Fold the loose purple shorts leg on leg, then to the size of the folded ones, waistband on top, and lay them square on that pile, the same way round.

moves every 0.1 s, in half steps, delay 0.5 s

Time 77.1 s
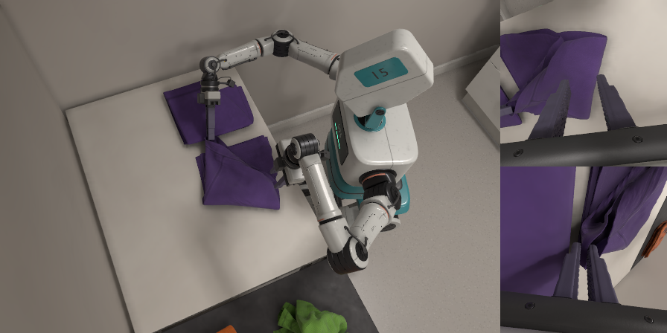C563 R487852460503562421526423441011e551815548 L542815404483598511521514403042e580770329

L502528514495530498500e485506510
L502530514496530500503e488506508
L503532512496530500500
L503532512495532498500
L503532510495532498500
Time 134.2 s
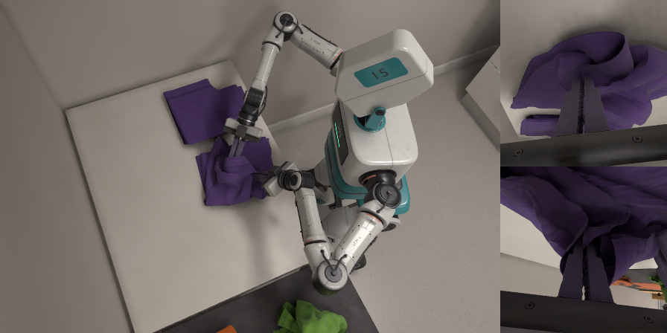C563 R505847426472562427593500464004e550790544 L529856426453577543432500427004e576802323

hold
hold
hold
hold
R496500500
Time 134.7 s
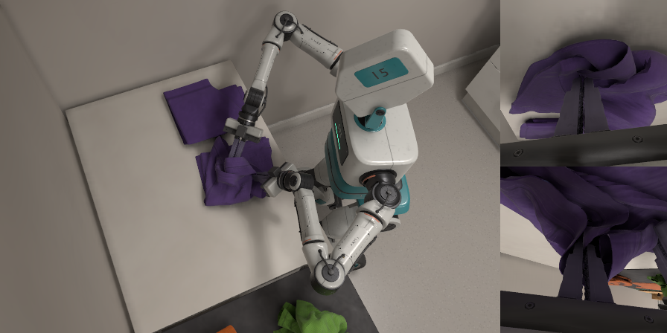C563 R505847426472562427593500464004e550789544 L529857426452576544432499427004e575803323

R494500501
R492500502
R490498503500502500500
R486500502
R486500502500502500500
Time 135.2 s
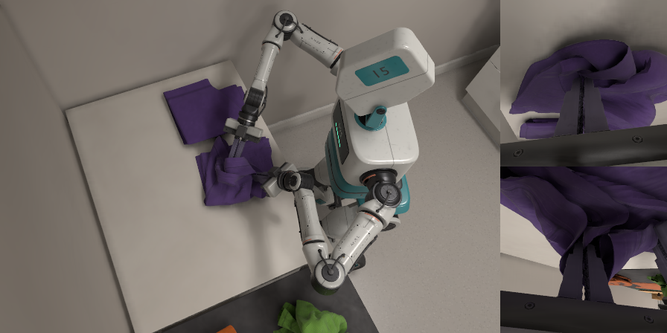C563 R505847426472562427593500464004e550789544 L529857426452576544432499427004e575802323

R486500502500504500500
R484498503
R484500503500502500500
R484500503500504500500e499514503
R484500503e497524504
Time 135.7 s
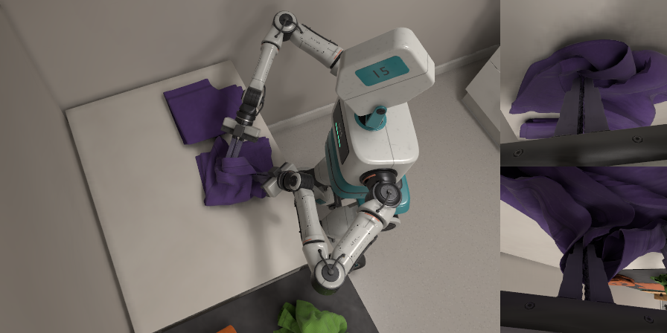C563 R502847426471562427593500463004e550790544 L529857426452576544432499427004e575802323

R485500505500502500500e498524505
R488500503500502500500e499514503
R492500502e500508500
R492498502500502500500e501504502
R490498503498504501500
